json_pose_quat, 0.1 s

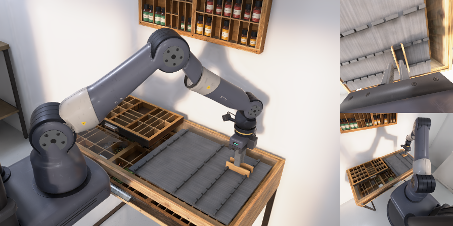R 533 -341 58, 0 0 -100, 100 -1 0, 17. Base. Camera -343 -670 780, 70 50 -51, 60 -80 3
{"arm": {"position": [0.533, -0.341, 0.058], "rotation": [0.001, 0.709, 0.705, 0.002], "gripper": 0.017}, "base": [0.000, 0.000, 0.000]}

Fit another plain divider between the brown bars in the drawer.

{"arm": {"position": [0.533, -0.340, 0.053]}}
